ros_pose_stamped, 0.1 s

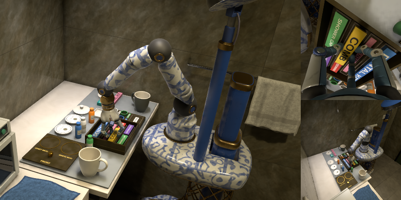R 369 110 880, -18 -4 -98, 98 -1 -18, 26, tips 0 -28 147, 13 11 144, -13 11 144. Base. Camera -69 1313 1798, 19 -85 -48, -95 -28 11
pose: {position: {x: 0.3687, y: 0.1102, z: 0.8803}, orientation: {x: -0.705, y: -0.703, z: 0.080, w: 0.049}}
gripper: {position: 0.0257}
thumb: {thumb_x: 0.0000, thumb_y: -0.0278, thumb_z: 0.1470}
index: {index_x: 0.0132, index_y: 0.0112, index_z: 0.1442}
middle: {middle_x: -0.0135, middle_y: 0.0111, middle_z: 0.1442}
base: {forward: 0.0000, left: 0.0000, turn_left: 0.000}

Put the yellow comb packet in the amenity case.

pose: {position: {x: 0.3695, y: 0.1122, z: 0.8778}, orientation: {x: -0.705, y: -0.703, z: 0.080, w: 0.048}}
gripper: {position: 0.0110}
thumb: {thumb_x: 0.0000, thumb_y: -0.0170, thumb_z: 0.1430}
index: {index_x: 0.0107, index_y: 0.0057, index_z: 0.1426}
middle: {middle_x: -0.0116, middle_y: 0.0061, middle_z: 0.1423}
base: {forward: -0.0001, left: 0.0000, turn_left: 0.000}
